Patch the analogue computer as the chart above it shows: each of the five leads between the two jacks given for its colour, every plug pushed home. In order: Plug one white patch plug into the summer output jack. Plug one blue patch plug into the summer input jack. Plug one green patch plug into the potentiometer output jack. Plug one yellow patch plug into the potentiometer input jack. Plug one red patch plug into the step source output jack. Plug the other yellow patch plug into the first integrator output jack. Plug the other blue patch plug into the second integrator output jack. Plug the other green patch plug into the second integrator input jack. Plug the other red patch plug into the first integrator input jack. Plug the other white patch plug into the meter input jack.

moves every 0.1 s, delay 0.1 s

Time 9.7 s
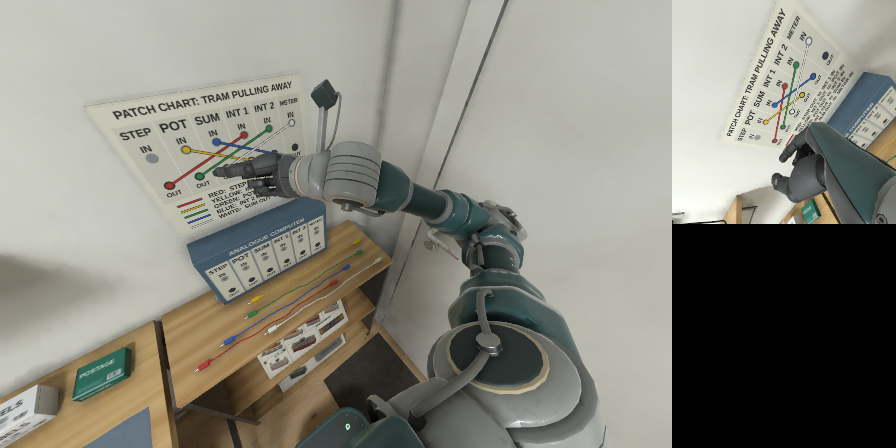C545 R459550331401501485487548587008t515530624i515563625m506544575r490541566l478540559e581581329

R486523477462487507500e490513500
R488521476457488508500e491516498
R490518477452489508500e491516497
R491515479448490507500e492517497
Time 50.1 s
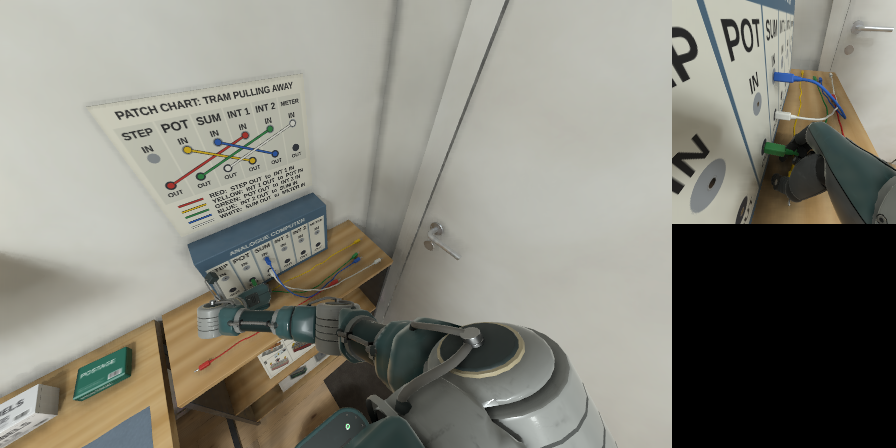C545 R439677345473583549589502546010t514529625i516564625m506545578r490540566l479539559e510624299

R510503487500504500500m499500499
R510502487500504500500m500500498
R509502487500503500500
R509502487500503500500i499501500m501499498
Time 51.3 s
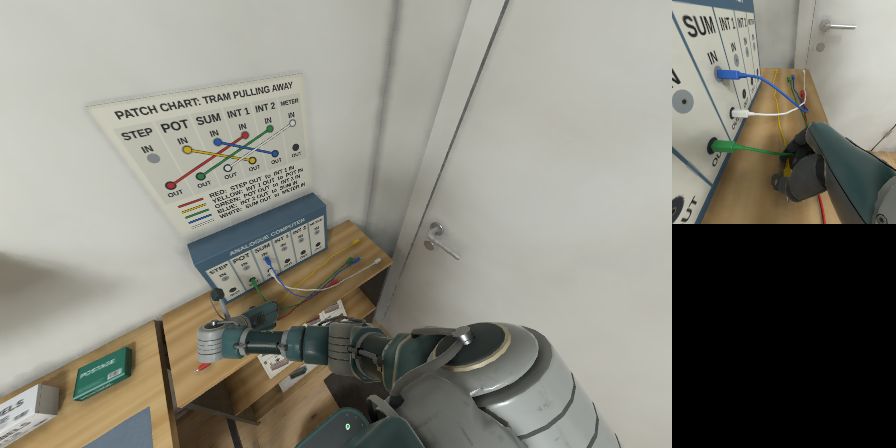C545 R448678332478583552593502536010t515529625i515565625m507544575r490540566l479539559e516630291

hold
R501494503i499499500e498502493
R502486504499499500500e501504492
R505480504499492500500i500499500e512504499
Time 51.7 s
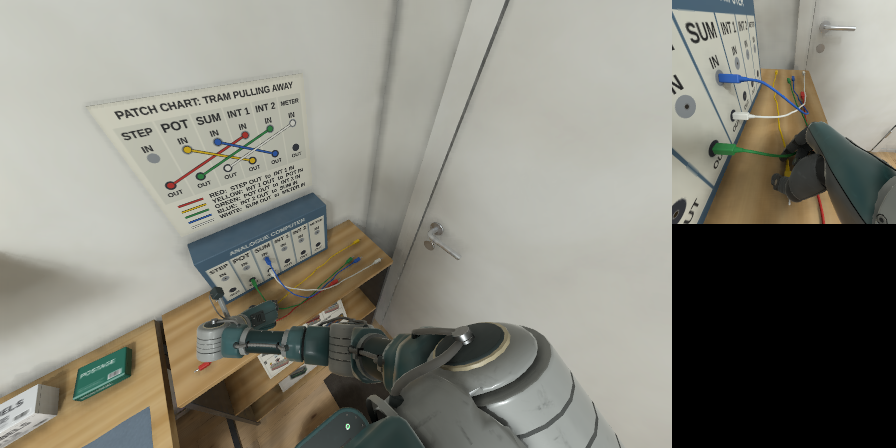C545 R448675332478583552593502536010t515529625i515564626m507544575r490540566l479539559e516630291

R508479504500486500500
R509480503501483500500
R508484501500482500500
R506492500500482500500
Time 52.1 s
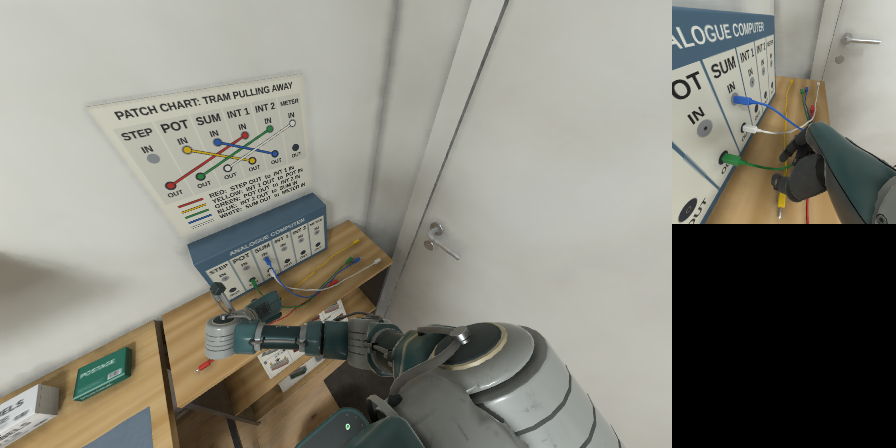C545 R450666333468583546584501555009t515529625i515564626m507544575r490540566l479539559e526631294

R504499500500482500500
R502502501500483499500e519497510
R502502502500483500500
R501502502500482500500
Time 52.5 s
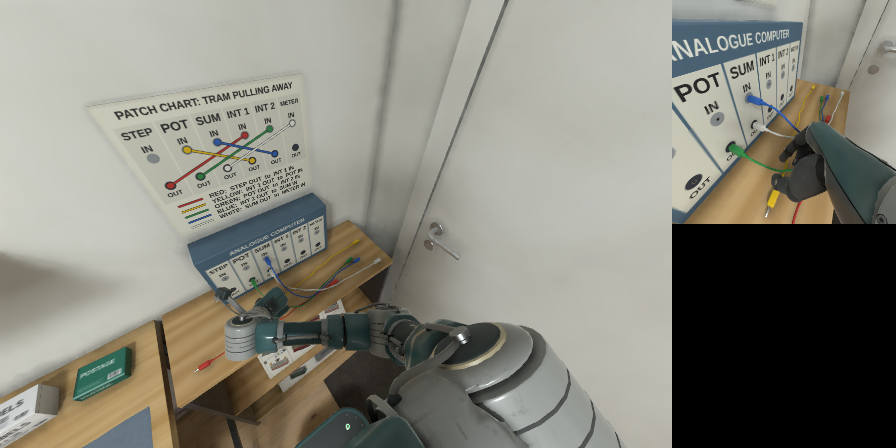C545 R451664332456583535564501577009t515529625i515564626m507544575r490540566l479539559e540629301

R502503501500482500500
R502503500499482500500
R502503500499482500500e518491511
R502503501500483500500
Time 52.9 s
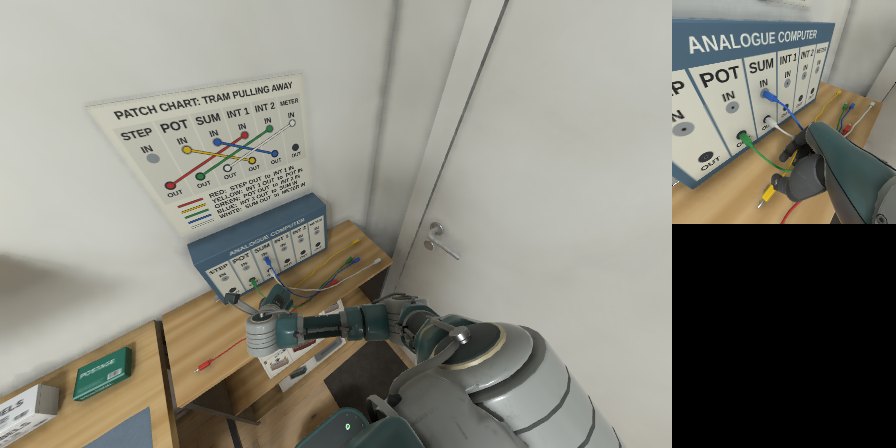C545 R452664331450583524543501590009t515529625i515564626m507544575r490540566l479539559e548627304

R502504501500483500500
R502504501500482500500
R501503501500482500500
R501503501499482500500e513488511
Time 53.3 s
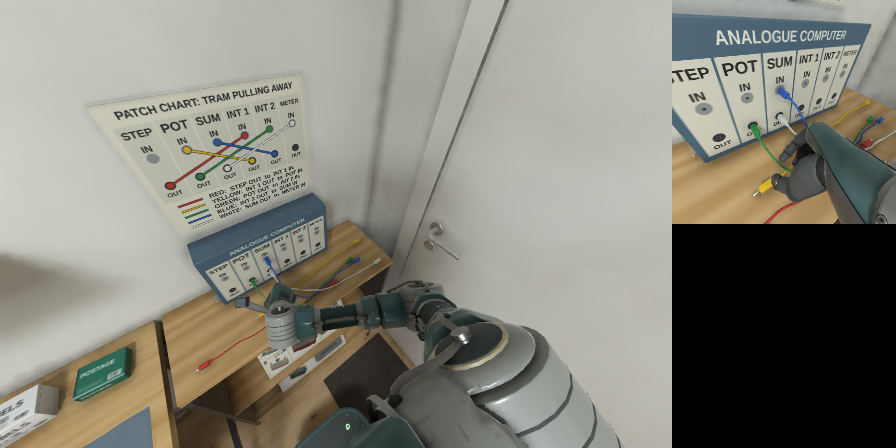C545 R452665330446583510518500598009t515529625i515564626m507544575r490540566l479539559e557622310

R501503501499482500500
R502504501500482500500
R502504501500483500500
R501504500499483500500e508486511
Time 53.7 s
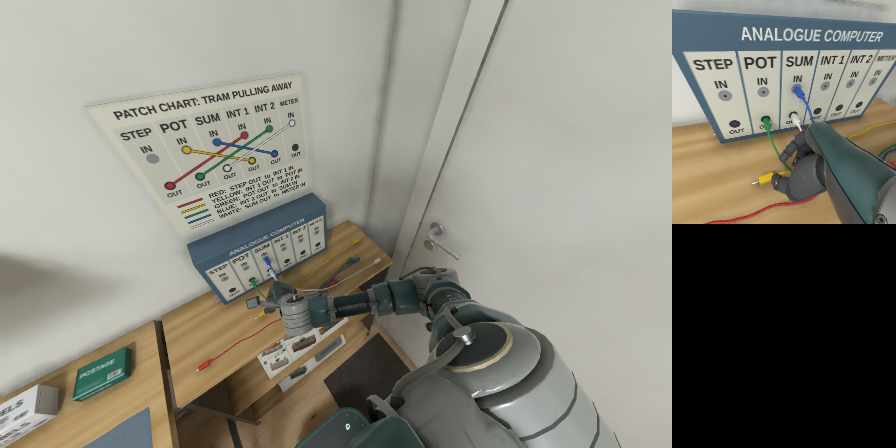C545 R452666329445583496491499600009t515529625i515564626m507544575r490540566l479539559e564615315

R500503500499482500500
R500503501500482500500
R501504501500483500500
R501503501500484500500
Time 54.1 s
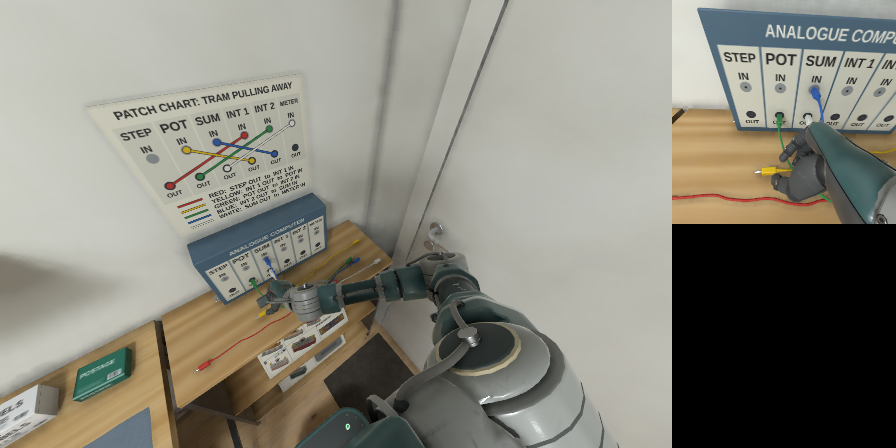C545 R452667328448584482465499594009t515529625i515564626m507544575r490540566l479539559e568608320

R501502502500486500500
R501502502499492500500
R500503501499497500500
hold
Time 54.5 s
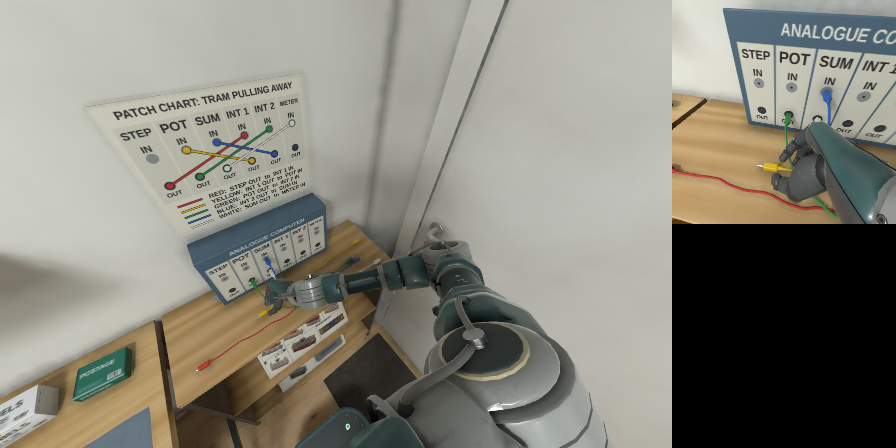C545 R453667328452584473451500587009t515529625i515564626m507544575r490540566l479539559e569603324

R500502501500499500500
hold
hold
R499498503499506500500
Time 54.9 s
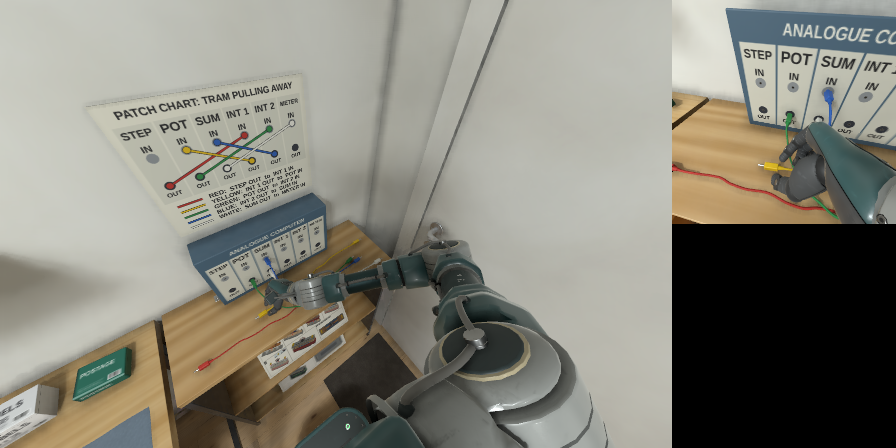C545 R453667327452584473450499586009t515529625i515564626m507544575r490540566l479539559e569603324

R499495504497512500500
R498493505497515501500e495511493
R498492506497517501500
R497491506497518501500
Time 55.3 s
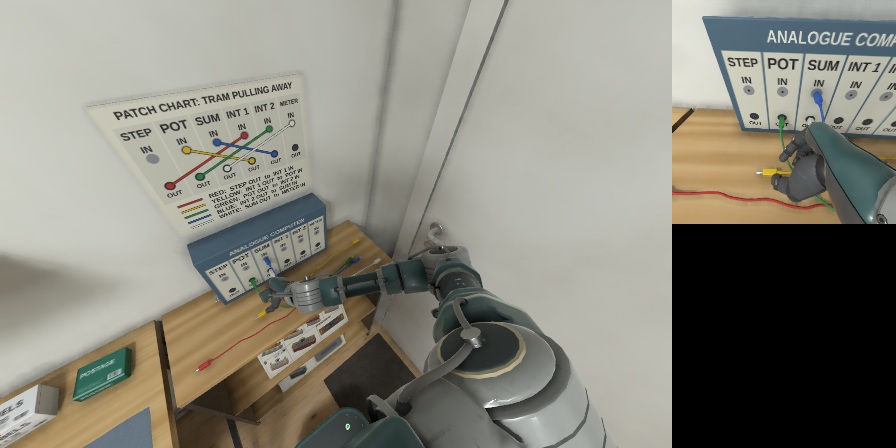C545 R452663329446582480469503595009t515529625i515564626m507544575r490540566l479539559e568606321

R497491506496519500500
R497491506496519500500
R497492505497518501500
R497492505497518501500e482514494
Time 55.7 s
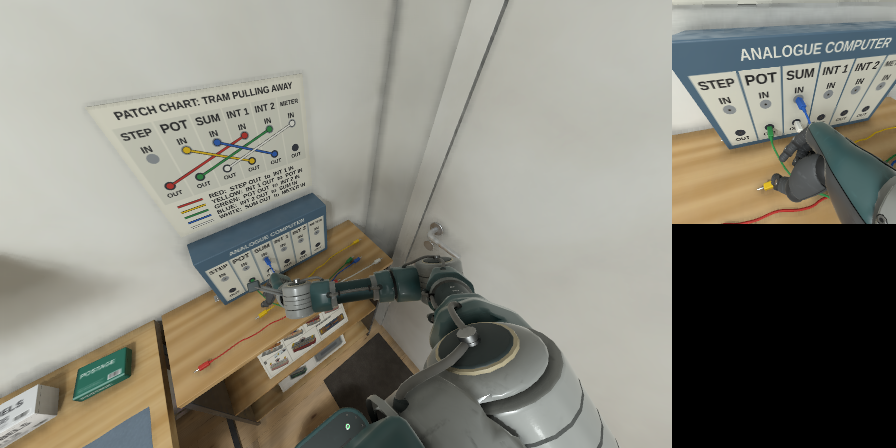C545 R451659331442581490494508600009t515529625i515564626m507544575r490540566l479539559e565611319

R497492505497518500500
R497492506497518500500
R497493505497518501500
R497494505497518501500
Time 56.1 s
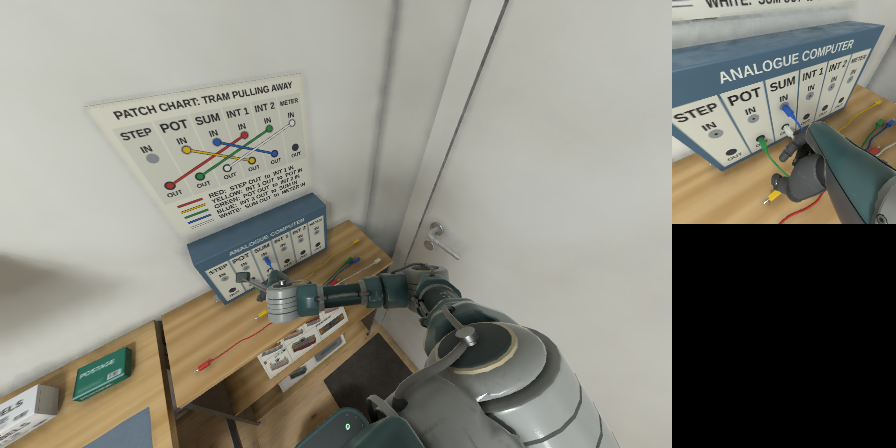C545 R449654334440580504524513596009t515529625i515564626m507544575r490540566l479539559e557617316

R496495506496518501500e473511493
R496497507496518500500
R496498507497518500500
R494498509497518501500
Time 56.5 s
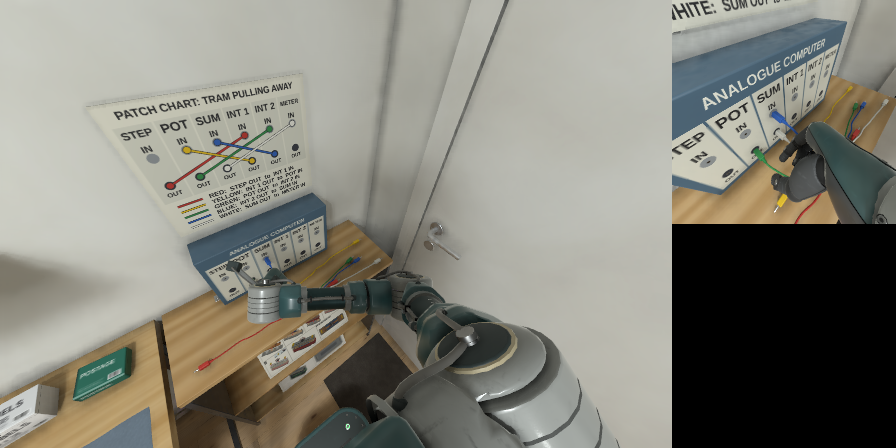C545 R448652336441580514546518587009t515529625i515564626m507544575r490540566l479539559e549620314

R491500513497518501500
R489505517497518500500
R489510518497518500500e465503493
R490512516497516501500
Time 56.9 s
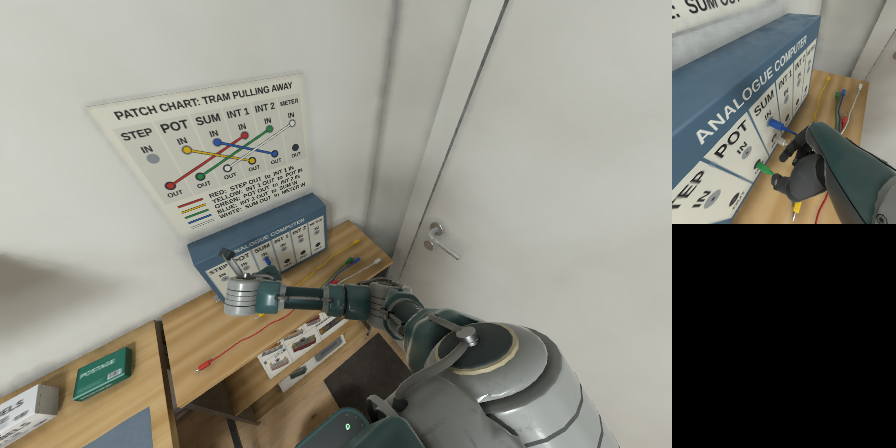C545 R444653343447580527570523568009t515529625i515564626m507544575r490540566l479539559e534623310

R492511514497513501500
R495508509498508500500
hold
R500502502500501500500
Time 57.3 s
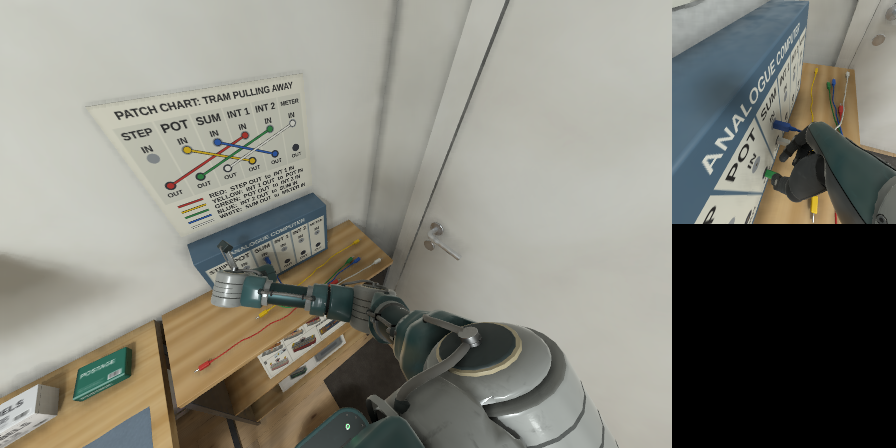C545 R442656346450580532578526557009t515529625i515564626m507544575r490540566l479539559e528623309

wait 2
Rt500501500i500499500
Rt501506499i501494499m500500499
Rt500502500i500499500
R500507500
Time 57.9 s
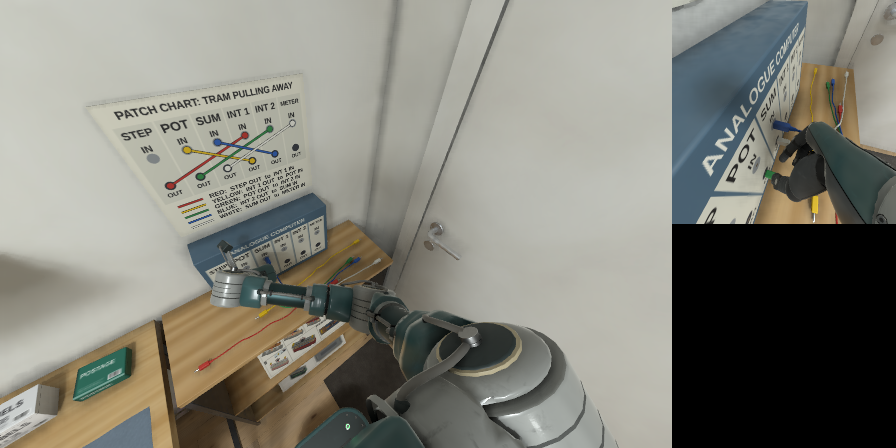C545 R442656346450580532578526557007t515531624i515562625m507544574r490540566l479539559e528623309

R500512497
R500515495
R500516495
R500516495
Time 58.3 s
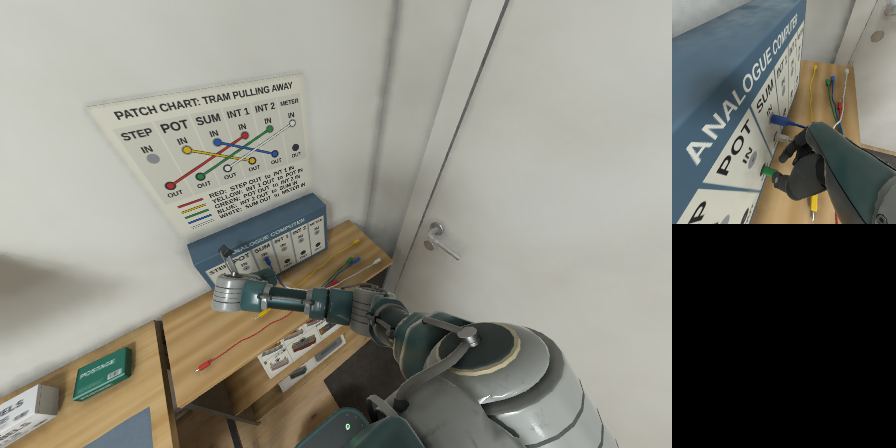C545 R442660345450580532578526557006t515532624i515562625m507544574r490540566l479539559e528625306

R500516495
R500515495e496504494
R500513496e496503495
R501508499500501500500e496502495
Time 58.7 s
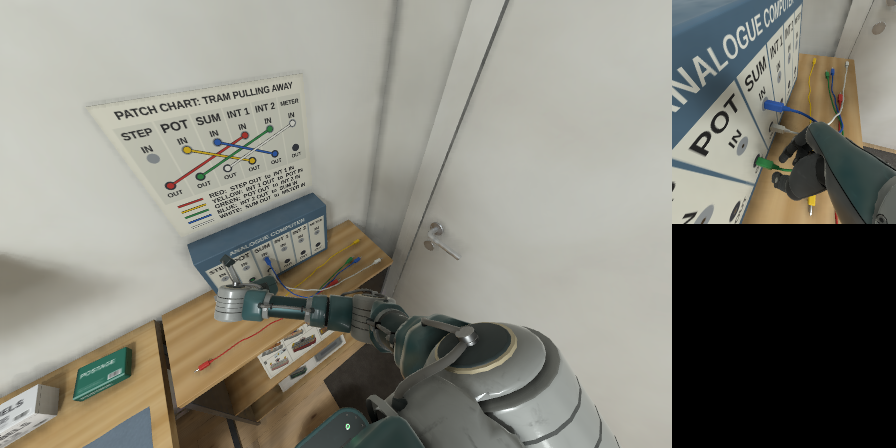C545 R441665342450580532578526557006t515532624i515562625m507544574r490540566l479539559e528626305

hold
R500502502
hold
Rt500503500i500497500
Rt500505500i501495500
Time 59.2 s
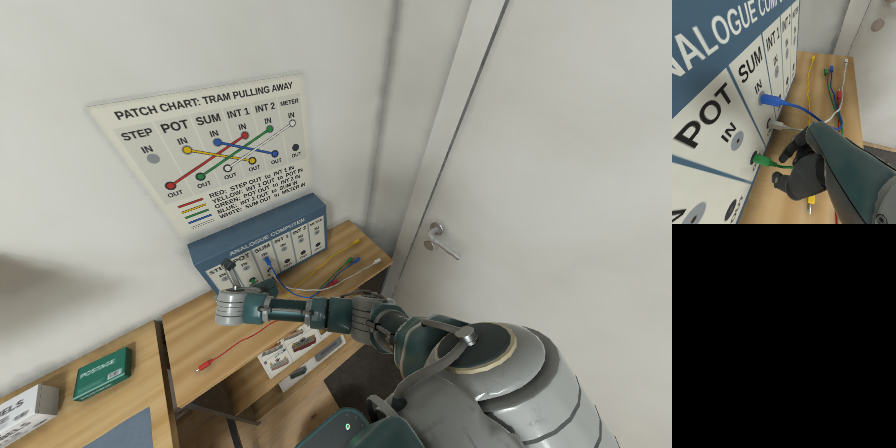C545 R442667342450580533579526556006t515532625i515562625m507544574r490540566l479539559e528626304

Rt500505500i501495500
Rt500505500i501495500m500500501
Rt500505500i500495500
Rt500505500i500495500
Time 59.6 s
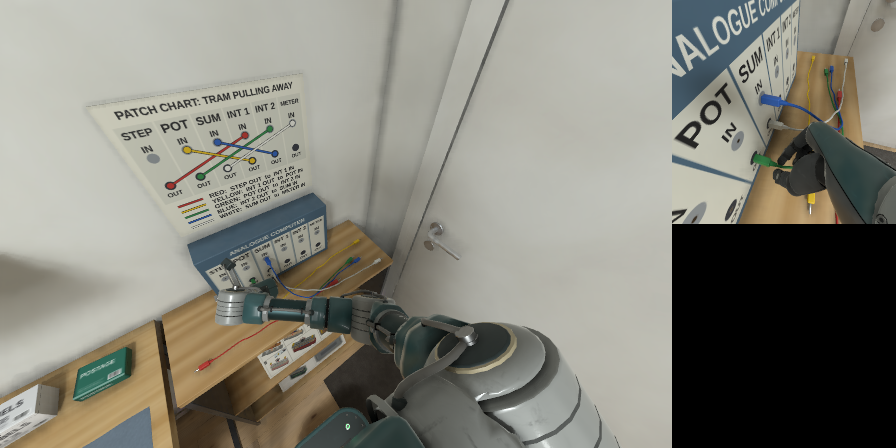C545 R441667342450580533578526556000t515537625i516557626m507544574r490540566l479539559e528626304

Rt500505500i501495500
Rt500506500i501494499
Rt500507499i501493498
Rt500506498
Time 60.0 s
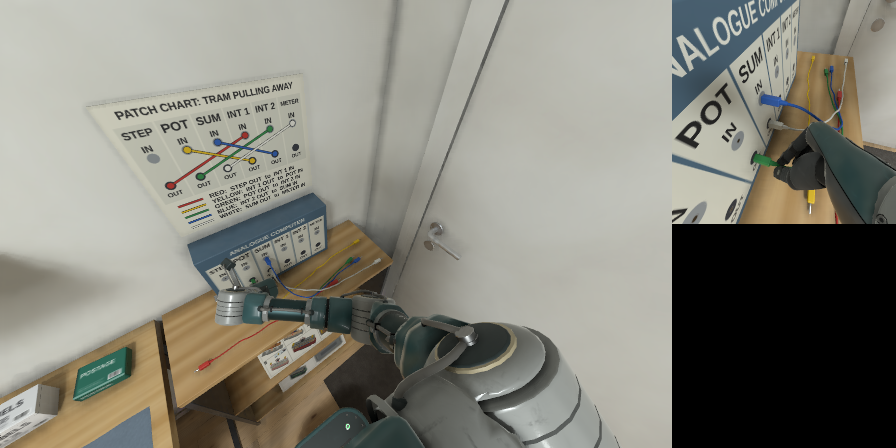C545 R442667342450580533578526556000t515540626i517553626m507544575r490540566l479539559e528626304

R499501504t501513495i502486495m500500497r500501498l500500499
R497501506t502520491i504479491r500500497l500500497
R495500508t502523490i504478490m500500497
R493500512i504478490m500500497r500500497l501500497
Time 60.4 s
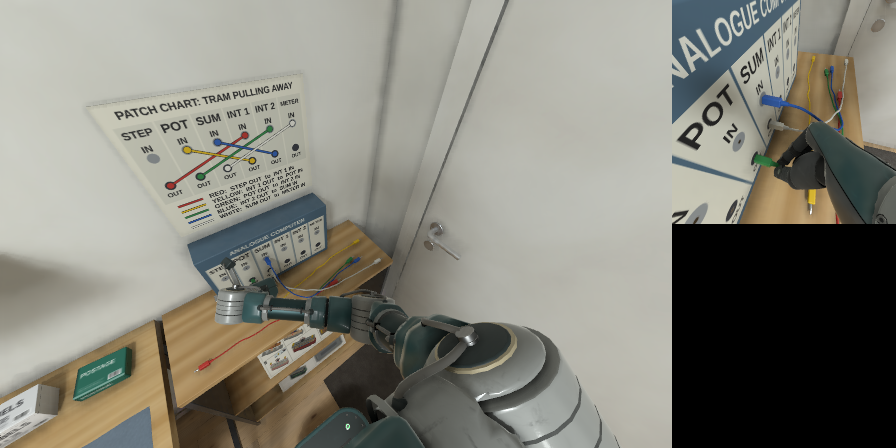C545 R441667342450580533579526556000t514541625i517551626m507544572r490540564l479539558e528626305

R492501515m500500497r500500497
R492501514m500500497l501501498
R493501511m500500497r500500497l500500498
R493501511m500500497l500500498
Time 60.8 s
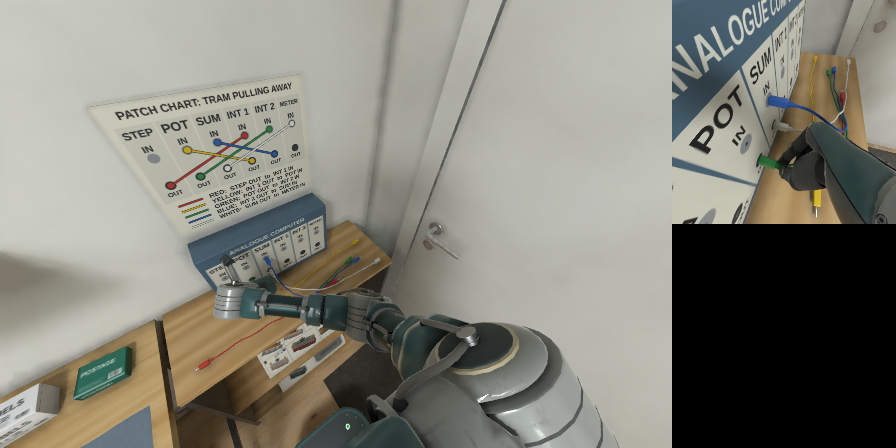C545 R439667345451581532579525556000t508546623i517550625m507544569r491540561l479539555e525625306

R493501511m500500497r499501497l500500498
R493501511m500500497l500501498
R493502510m500500497
R493502510m500501498r500501499l500501499
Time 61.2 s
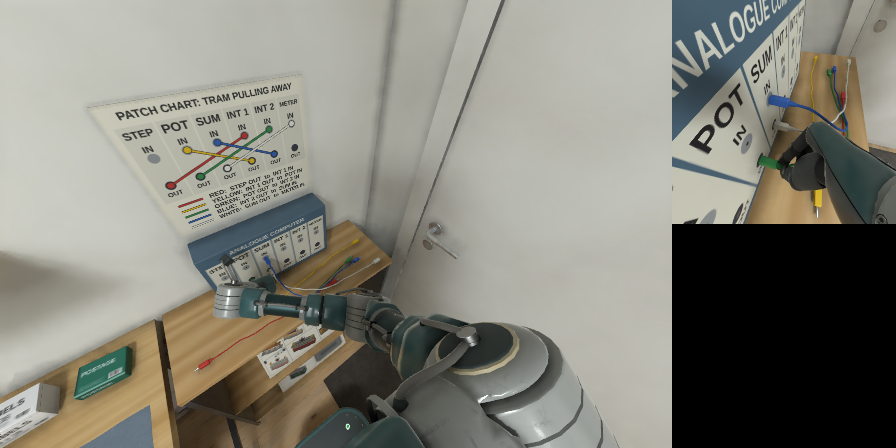C545 R439668346451581532579525556000t507546622i517550625m507544565r490541557l479540552e524625306

R493502510l500501499
Rm500501499r500502499
hold
Rl500501500
hold
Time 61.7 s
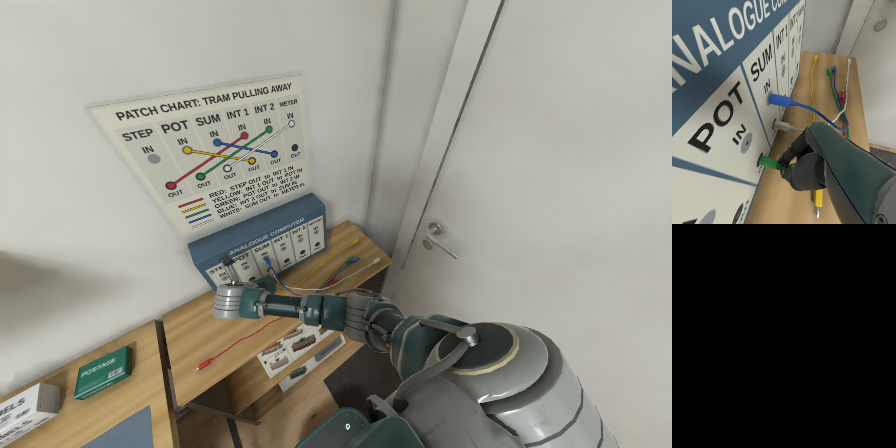C545 R439668346451581532579525556000t507546622i517549625m507545563r490543556l478542551e524625306

R493501509t510516494i504481491
R497501505t509509497i502488495m500499503r500499502l500499501
R501502501t509495501i500503499m500498507r500499504l501499503
R501502501t507484502i498513500m500499506r500498508l501498507
R501500502t507483502i498515500m500499508l501498506
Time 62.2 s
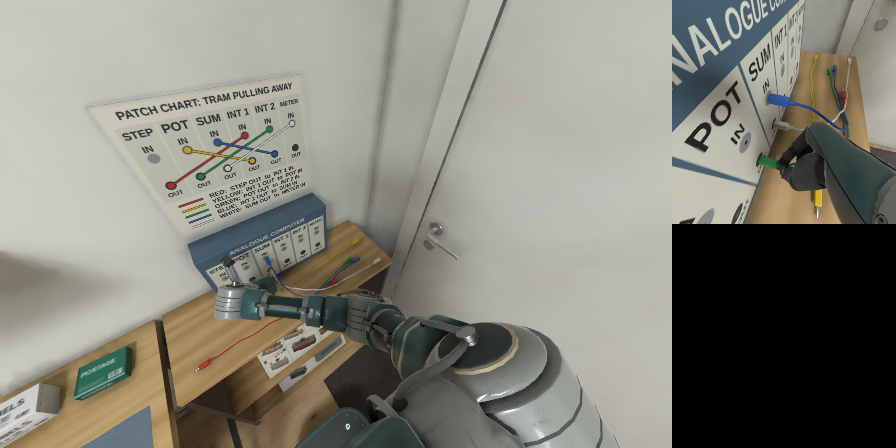C545 R440668344450580533579526556000t509543622i517550624m507543567r490542559l478541553e526626305

R503492501t505487501i498513501m500500503r500499505
R506484500500499500500t501495501i499505501m500500502l500500502e503498504
R508481499500497500500t500500501m500500502r500500502l500500502e507497506
R509483499501495500500t500501500r500500501l500500501e509498505
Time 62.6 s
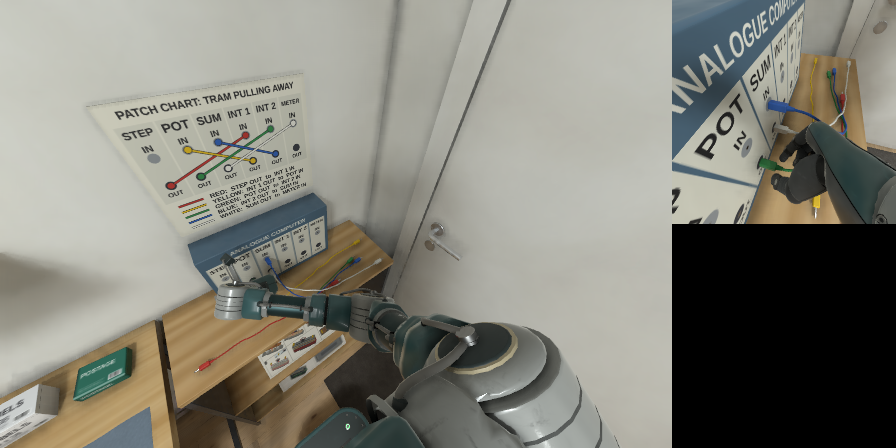C545 R441664344450580533578526557010t515529624i515564625m507543572r490540565l479539558e528625306

R507490499501490500500
R504497500502485499500
R503500500503482499500
R503501500503482500500
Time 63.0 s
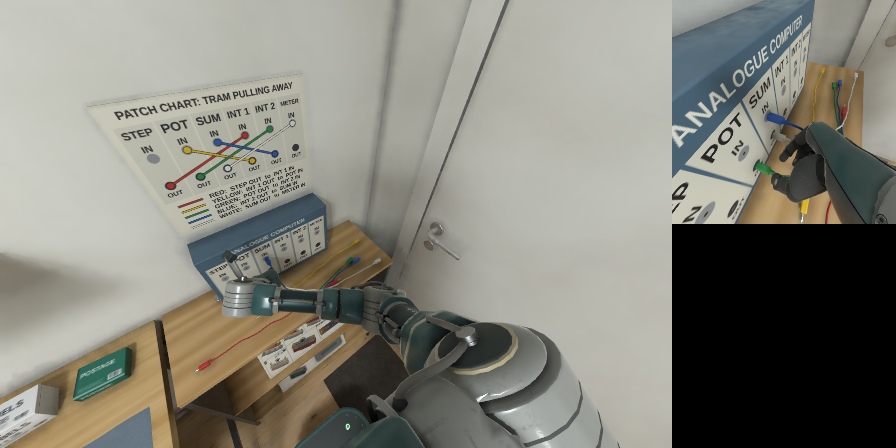C545 R444658343446580527569524568009t515530624i515564626m507543574r490540566l479539560e535624309

R503501499503482500500
R503501499503482500500e518493509
R503501499502482500500
R504500500502482499500
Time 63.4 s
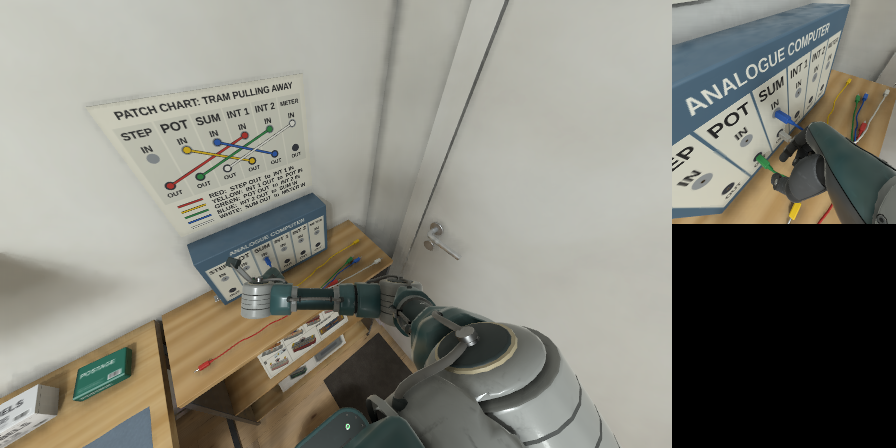C545 R445658341441579516548519586009t515530624i515564626m507543574r490540566l479539560e545621313

R503501499503482499500m499501500
R503501499503482500500
R503501499502482500500
R503501499503482500500e514488509
